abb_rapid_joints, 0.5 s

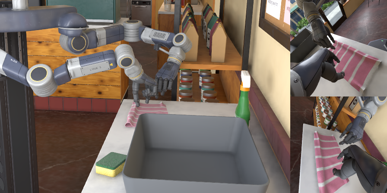R joints -30 78 -47 36 74 -74 -40, 452 292 73, -4 3 -100, -12 99 4, 22, tips 15 21 124, 15 72 126, 6 44 74, -10 41 66, -22 40 59. L joints 81 94 -94 72 134 -87 -79, 413 418 73, -11 -6 -99, -35 93 -1, 21, tips 15 -22 124, 15 -72 126, 6 -44 74, -10 -40 66, -22 -39 59. Torso joints 569. Camera 1687 -746 585, -73 62 -29, 64 76 2
T_ROB_R: MoveAbsJ [-30.1,78.2,-46.9,36.2,73.9,-74.2,-40.5], vmax, fine, tool0;
T_ROB_R: g_MoveTo 22.0;
T_ROB_R: Set_thumb [14.8,21.0,124.1];
T_ROB_R: Set_index [15.1,71.9,125.7];
T_ROB_R: Set_middle [6.4,44.1,74.2];
T_ROB_R: Set_ring [-9.9,40.7,65.8];
T_ROB_R: Set_little [-21.6,39.6,58.9];
T_ROB_L: MoveAbsJ [80.8,94.4,-94.3,71.5,133.7,-86.6,-78.6], vmax, fine, tool0;
T_ROB_L: g_MoveTo 21.3;
T_ROB_L: Set_thumb [15.1,-21.6,124.4];
T_ROB_L: Set_index [15.2,-72.3,125.6];
T_ROB_L: Set_middle [6.3,-43.5,74.1];
T_ROB_L: Set_ring [-9.9,-39.8,65.6];
T_ROB_L: Set_little [-21.6,-39.2,59.2];
Set_torso [568.9];

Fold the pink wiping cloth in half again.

T_ROB_R: MoveAbsJ [-36.1,80.2,-45.3,29.0,78.9,-82.3,-60.2], vmax, fine, tool0;
T_ROB_R: Set_thumb [15.0,20.9,124.1];
T_ROB_R: Set_index [14.9,71.8,125.9];
T_ROB_R: Set_middle [6.4,43.9,73.7];
T_ROB_R: Set_ring [-9.7,40.7,65.5];
T_ROB_R: Set_little [-21.2,39.7,58.6];
T_ROB_L: MoveAbsJ [82.4,95.1,-95.6,79.7,132.6,-72.0,-60.6], vmax, fine, tool0;
T_ROB_L: g_MoveTo 21.2;
T_ROB_L: Set_thumb [15.3,-21.4,124.4];
T_ROB_L: Set_index [15.1,-72.4,125.6];
T_ROB_L: Set_middle [6.2,-43.5,73.4];
T_ROB_L: Set_ring [-10.0,-39.8,65.7];
T_ROB_L: Set_little [-21.0,-39.6,58.4];
